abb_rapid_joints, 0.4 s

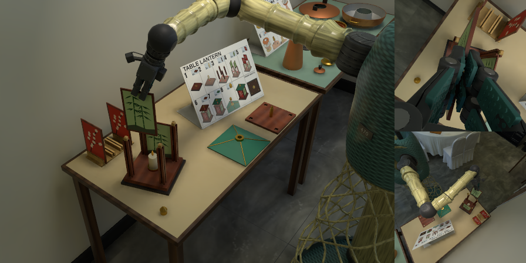R joints 102 66 87 108 73 94 82, 758 -449 441, 30 -28 -91, -66 -75 1, 3. Torso joints 735. Base. Camera 1037 709 1222, -30 -72 -63, -92 39 -1
MoveAbsJ [102.4,65.6,87.1,107.9,73.1,93.9,81.7], vmax, fine, tool0;
g_MoveTo 3.4;
Set_torso [735.0];
Set_base [0.0,0.0,0.0];

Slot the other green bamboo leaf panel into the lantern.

MoveAbsJ [101.7,65.9,86.6,108.4,72.8,92.5,81.9], vmax, fine, tool0;
g_MoveTo 0.0;
Set_base [0.1,0.0,0.0];
